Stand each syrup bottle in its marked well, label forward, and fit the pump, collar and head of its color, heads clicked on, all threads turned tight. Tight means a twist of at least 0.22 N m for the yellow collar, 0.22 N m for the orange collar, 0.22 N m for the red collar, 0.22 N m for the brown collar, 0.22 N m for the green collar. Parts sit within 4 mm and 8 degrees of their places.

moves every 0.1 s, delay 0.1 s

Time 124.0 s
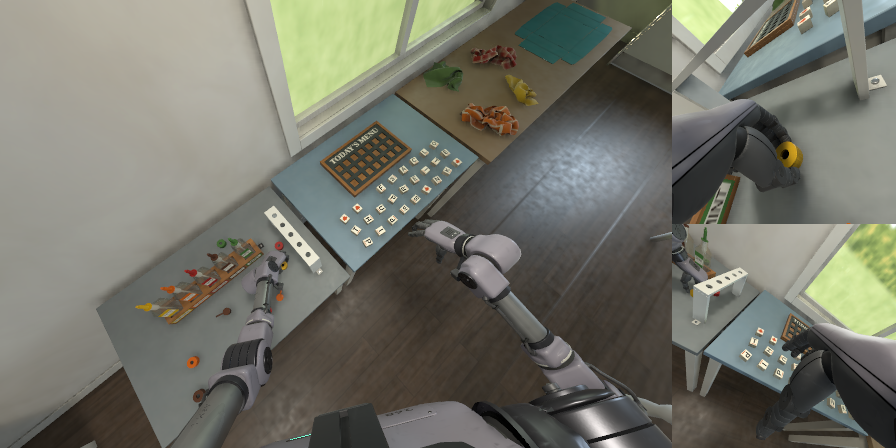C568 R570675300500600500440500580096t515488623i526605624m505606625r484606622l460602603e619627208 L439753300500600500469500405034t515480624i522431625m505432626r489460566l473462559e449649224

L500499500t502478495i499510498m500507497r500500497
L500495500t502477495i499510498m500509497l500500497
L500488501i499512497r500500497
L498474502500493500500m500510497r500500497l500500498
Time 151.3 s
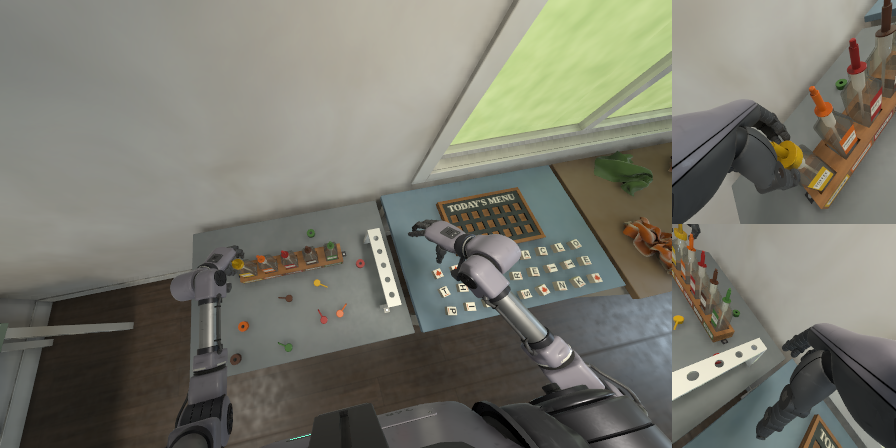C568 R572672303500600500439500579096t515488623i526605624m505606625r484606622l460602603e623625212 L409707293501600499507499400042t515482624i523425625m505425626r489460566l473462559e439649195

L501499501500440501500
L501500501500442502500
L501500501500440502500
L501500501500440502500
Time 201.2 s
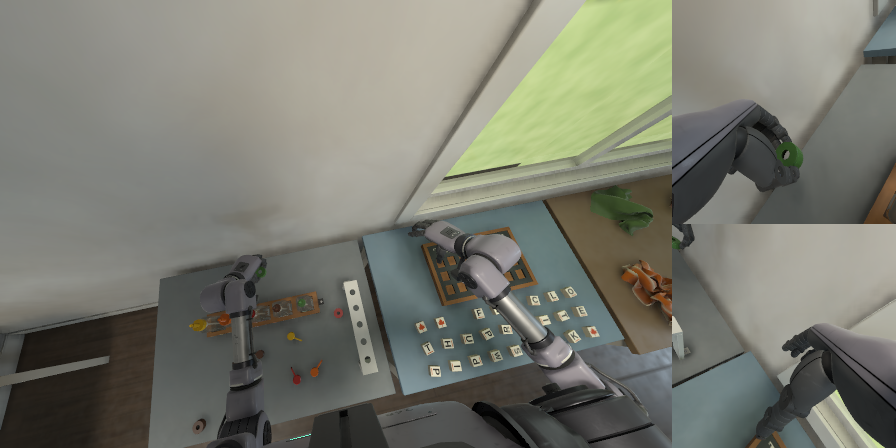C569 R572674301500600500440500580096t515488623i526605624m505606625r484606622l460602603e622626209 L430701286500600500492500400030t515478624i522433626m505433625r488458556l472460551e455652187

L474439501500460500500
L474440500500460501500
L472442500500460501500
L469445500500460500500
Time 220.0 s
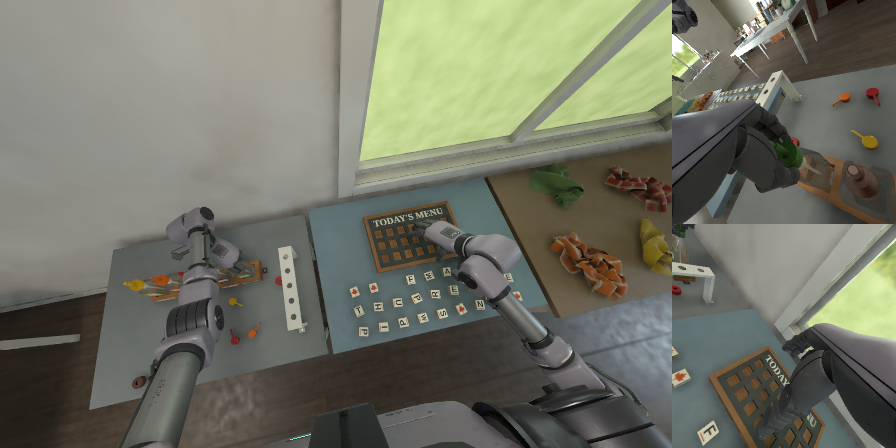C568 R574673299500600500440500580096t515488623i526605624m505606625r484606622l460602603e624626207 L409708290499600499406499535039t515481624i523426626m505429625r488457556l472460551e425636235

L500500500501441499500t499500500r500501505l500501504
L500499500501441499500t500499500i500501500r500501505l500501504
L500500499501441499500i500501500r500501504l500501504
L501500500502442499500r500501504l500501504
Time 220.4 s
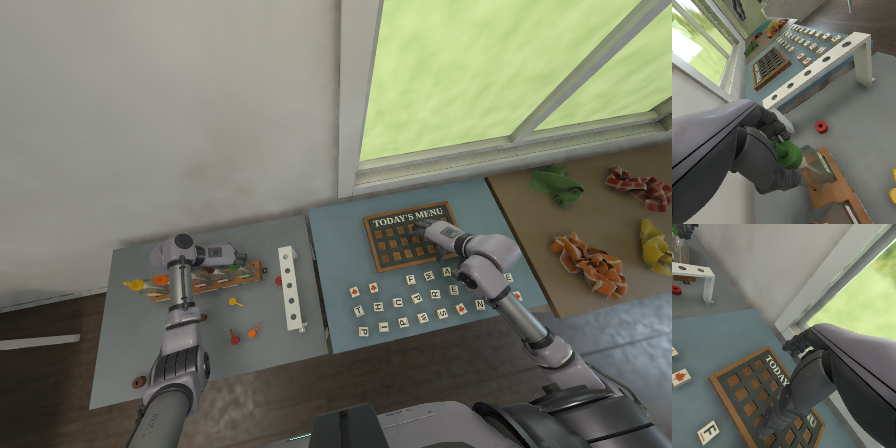C568 R574673299500600500440500580096t515488623i526605624m505606625r484606622l460602603e624626207 L409708290499600499411499454043t515482624i523424625m505425625r489459563l473461557e421643209

L501500500502442500500l500501502
L501500500501441500500
L501500500501442500500
L500499501501441501500
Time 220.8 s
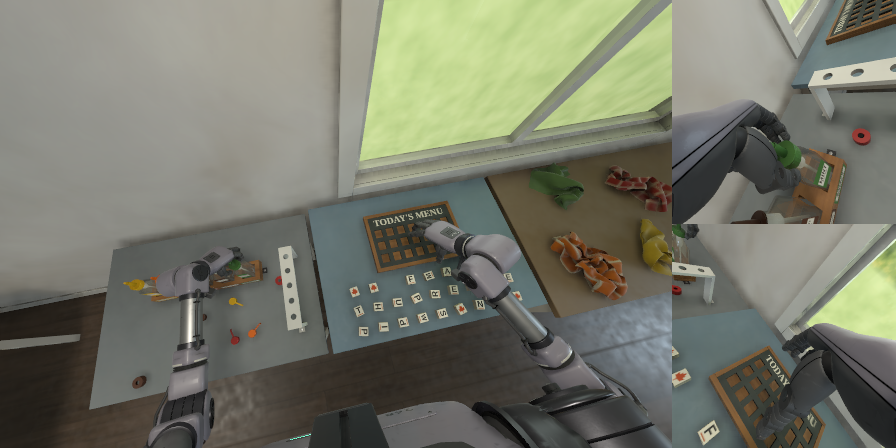C568 R574673299500600500440500580096t515488623i526605624m505606625r484606622l460602603e624626207 L409708290501600499473499404042t515482624i523424625m505425625r489460566l473462559e432648193

L501499501501442502500
L501500501501441502500
L501500500500440501500
L500499501500441501500
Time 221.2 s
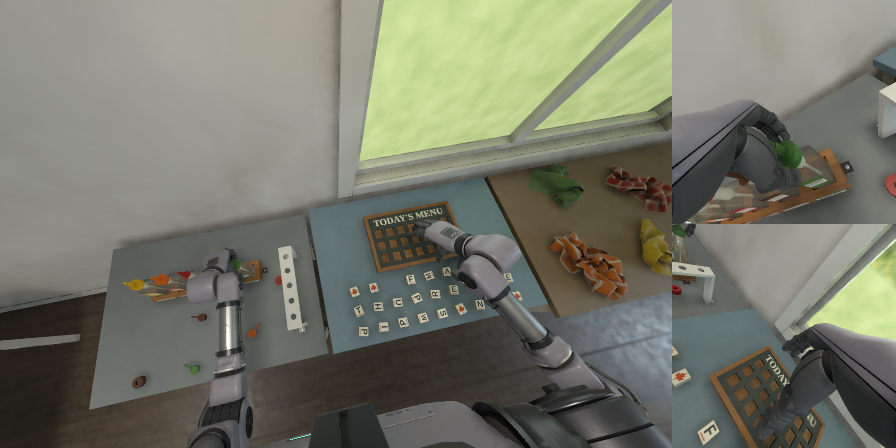C568 R574673299500600500440500580096t515488623i526605624m505606625r484606622l460602603e624626207 L409708290501600500552499415042t515482624i523424625m505425625r489459566l473462559e452652195

L500499501500442502500
L501500501500442502500
L501499501499442501500
L500499501499440501500
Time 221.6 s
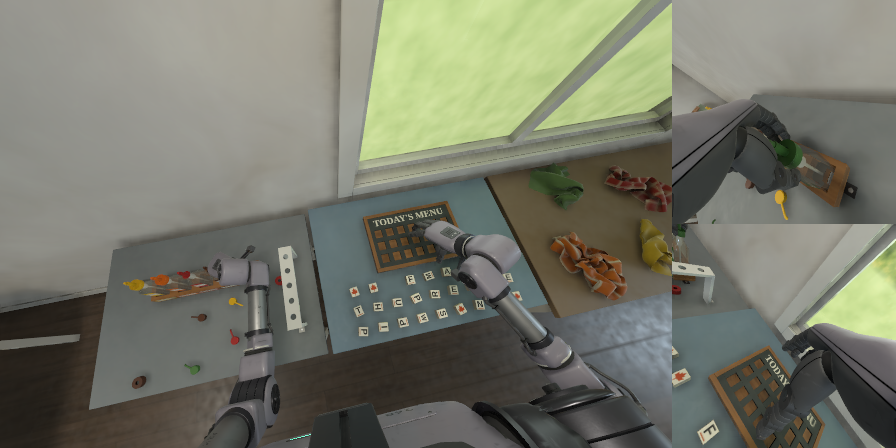C568 R574673299500600500440500580096t515488623i526605624m505606625r484606622l460602603e624626207 L409708290501600501598499480042t515482624i523424625m505425625r489459566l473462559e460650210

L500499502499442501500
L500499501499446501500
L500498500499456500500
L500498499498473500500
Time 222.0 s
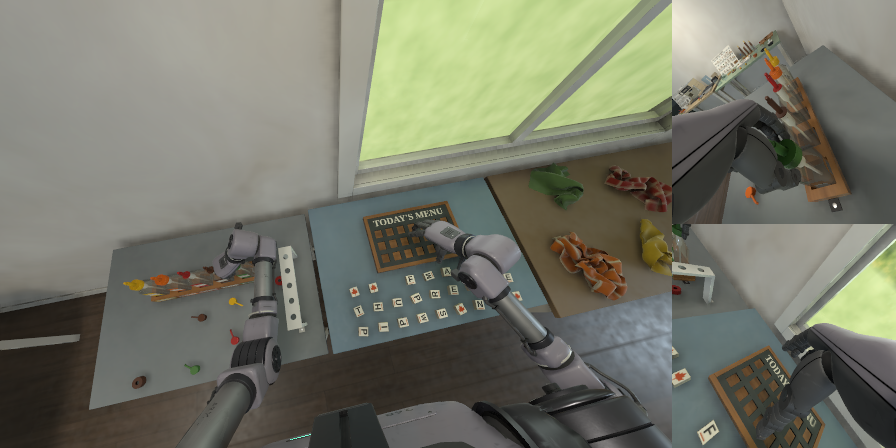C568 R574673299500600500440500580096t515488623i526605624m505606625r484606622l460602603e624626207 L409708290500600501584499555042t515482624i523424625m505425625r489459566l473462559e456644229

L500499500498490500500
L501500500499498500500
L500500500
hold
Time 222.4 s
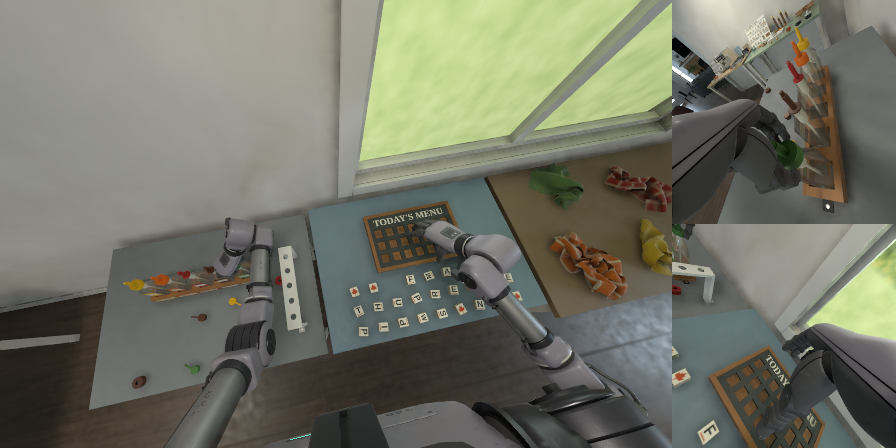C568 R574673299500600500440500580096t515488623i526605624m505606625r484606622l460602603e624626207 L409708290500600500574500568042t515482624i523424625m505425625r489459566l473462559e455643232

Lt500498500i500501500m500501500
L500500501500501500500t500495500i500504500m500505500
L499500501
L499500501500502500500t500496500i500504500m500505500
L499500500500503500500t500501500i500504500m500505500
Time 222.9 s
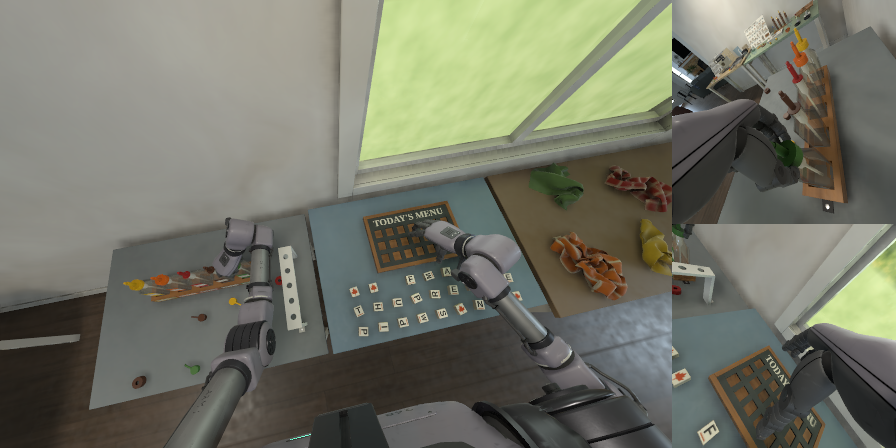C568 R574673299500600500440500580096t515488623i526605624m505606625r484606622l460602603e624626207 L409708290500600500575500566035t515478624i523428625m505430625r489459566l473462559e455643232

L500500500500504500500i500504500m500499500
L500500500500506500500i500504500m500499500
L500500501500511500500t500493499i500501500m500502499
L500500500500519500500t501483497i500505499m500508498r500500497l500500498
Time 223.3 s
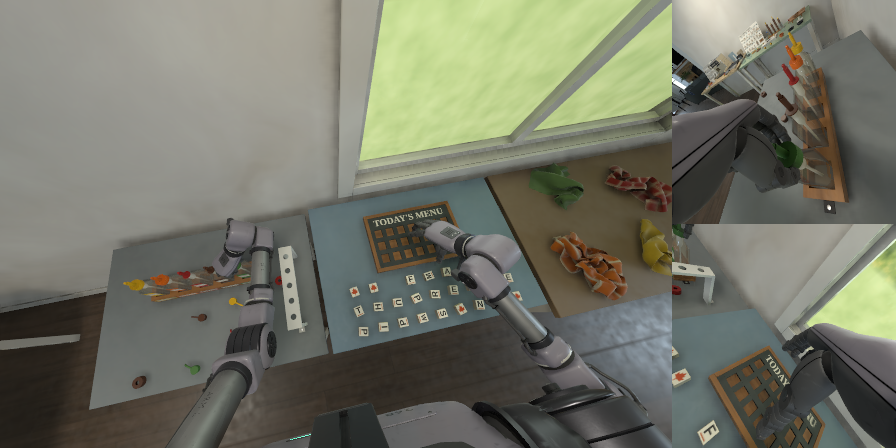C568 R574673299500600500440500580096t515488623i526605624m505606625r484606622l460602603e624626207 L409708291500600500581500559034t515479624i522431625m505430625r489459566l473462559e456644230

L500501500500536500500m500508498
L500501500500552500500t500488497m500506498r500500497l500500497
L500501499500560500500t500486497i499508498m500507498r500500497
L500501499501561500500t501483496i499509498m500508498l500500498
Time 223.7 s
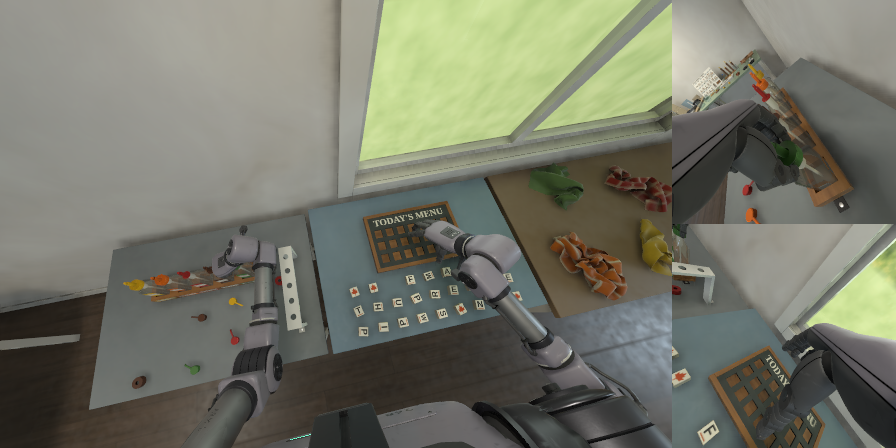C568 R574673299500600500440500580096t515488623i526605624m505606625r484606622l460602603e624626207 L409708291500600499600500499031t515477624i523430625m505432625r489459562l473462556e460649214

L500501499501562500500t501481495i499510497m500509497r500500497l500500498
L500501499501563500500t502478494i499511497m500510496r500499497l500500498
L499501500501564500500t502476493i499512497m500511496l500499498
L499500500501563499500r500499497l500499498
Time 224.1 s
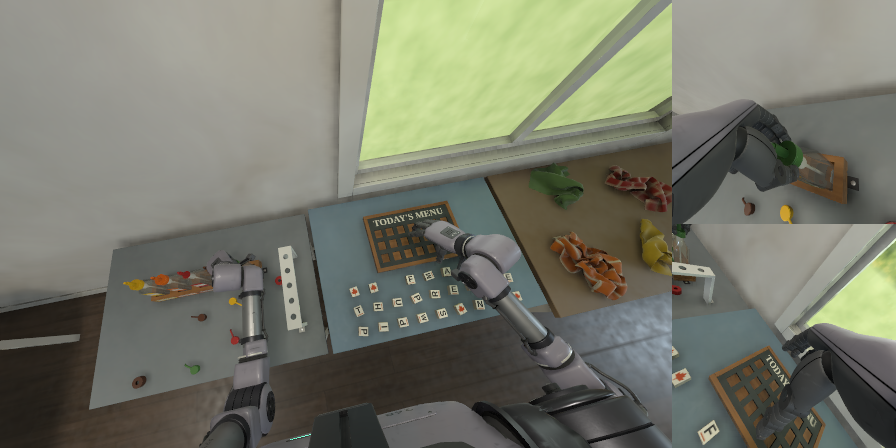C568 R574673299500600500440500580096t515488623i526605624m505606625r484606622l460602603e624626207 L409708290500600499563500423030t515477624i522431625m505433625r488459558l473462554e453652196

L500500500501563499500l500499498
L500500500500562499500r500499498l500499498
L500500500500563499500
L500501500500563499500
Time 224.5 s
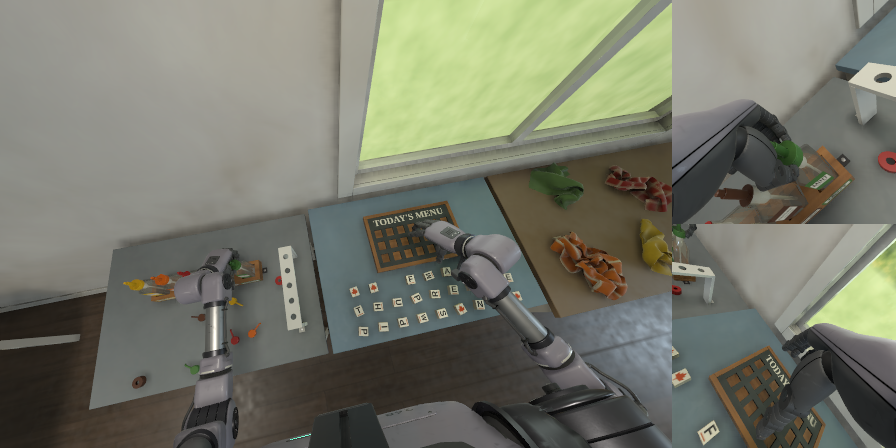C568 R574673299500600500440500580096t515488623i526605624m505606625r484606622l460602603e624626207 L409708290499600499481499402030t515476624i522431625m505432625r488458556l472461551e432649193

L499500500500563498500
L499500500499562498500
L499500500499563498500
L500501500499563499500
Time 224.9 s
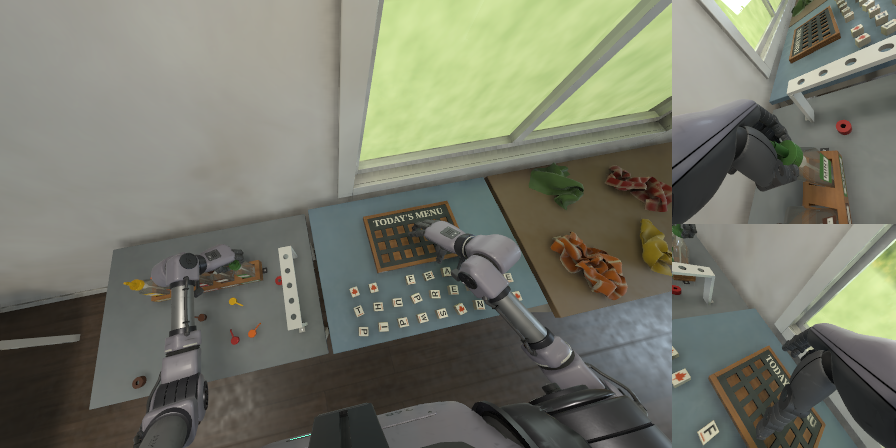C568 R574673299500600500440500580096t515488623i526605624m505606625r484606622l460602603e624626207 L409708291499600500412499452030t515476624i522431625m505432625r488457556l472461551e421643211

L500501500499562499500
L500500499499562499500
L500500499499564500500
L500500499498562501500
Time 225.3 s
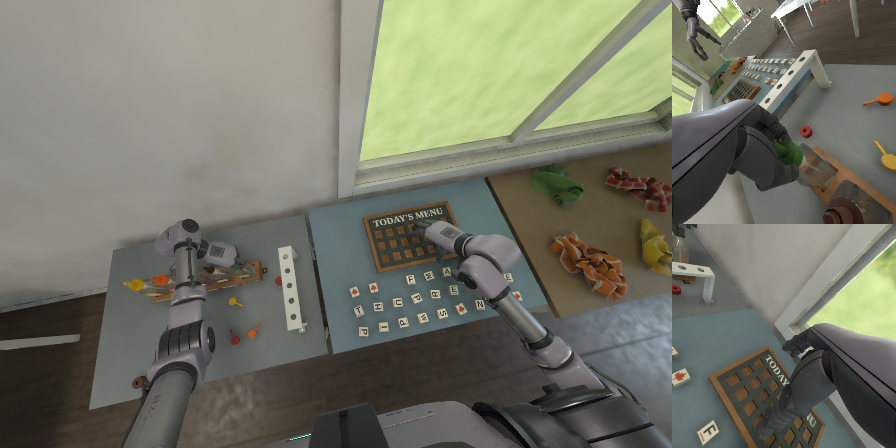C568 R574673299500600500440500580096t515488623i526605624m505606625r484606622l460602603e624626207 L408708291500600502407499537030t515476624i523430625m505432625r488457556l472461551e425634238

L501500500498557501500
L501500500498549501500
L500500499499529501500
hold
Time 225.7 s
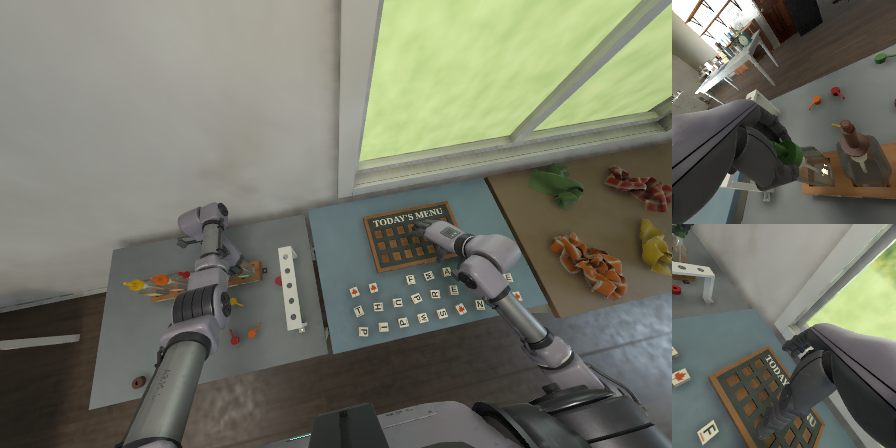C568 R574673299500600500440500580096t515488623i526605624m505606625r484606622l460602603e624626207 L409709291501600501449500586030t515476624i522431625m505432625r488457556l472461551e434627251

L499500500499502500500
L500500500
hold
hold
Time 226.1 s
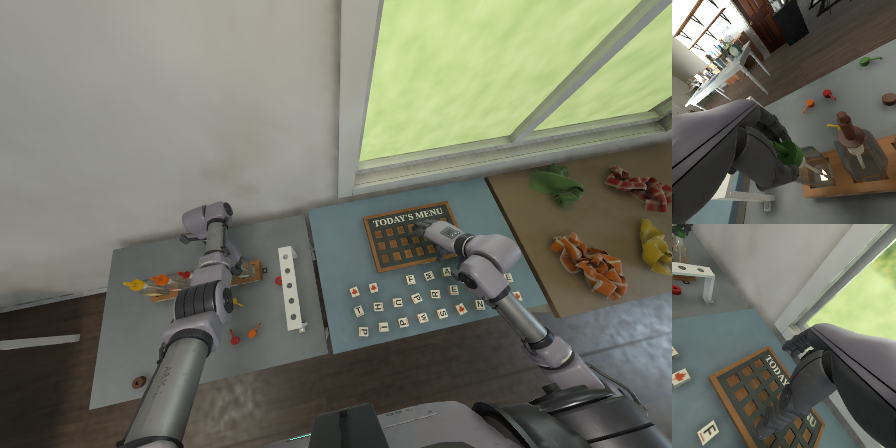C568 R574673299500600500440500580096t515488623i526605624m505606625r484606622l460602603e624626207 L409708290501600500450500587030t515476624i522430625m505432625r488457556l472461551e434626252

hold
Lt501482495i499509497m500509497l500499500
L500500500500498501500t500494499i500503499m500503499
L500500500500493501500t500501500i500499500m500499500l500501500
L500500500500486500500l500501500
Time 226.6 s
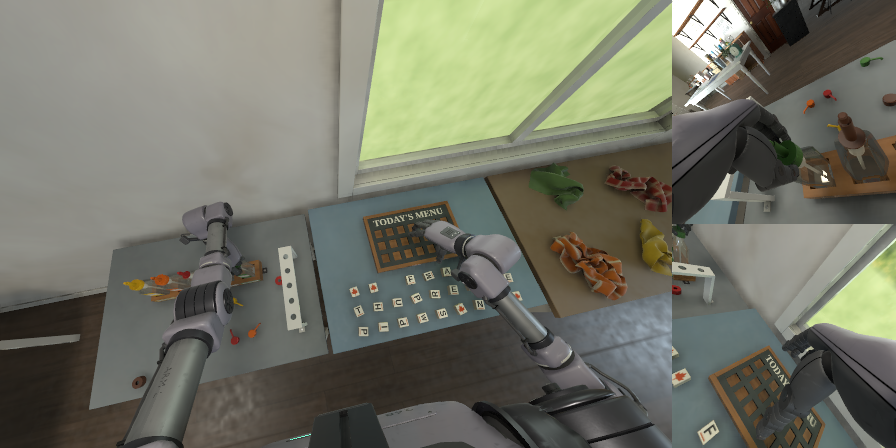C568 R574673299500600500440500580096t515488623i526605624m505606625r484606622l460602603e624626207 L409708290500600500448500586031t515477624i523430625m505432625r488457556l472460551e434627252

L499500500500469500500i500499500
L499500500500453500500t501500500i500499500m500499500
L499500499500443500500t501502500i500497500m500498500
L500500499501441500500t501504500i500496500m500496500
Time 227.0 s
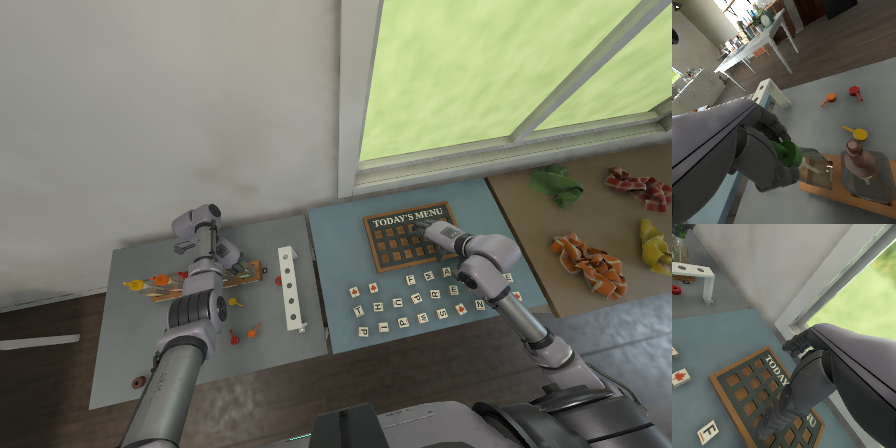C568 R574673299500600500440500580096t515488623i526605624m505606625r484606622l460602603e624626207 L409709291499600500414500551035t515478624i523428625m505429625r488457556l473461551e427633241

L500500499501441499500t500503500
L500500499501441499500i500499500
L500500500501442499500m500499500r500502504l500501504
L501500500501440499500r500503506
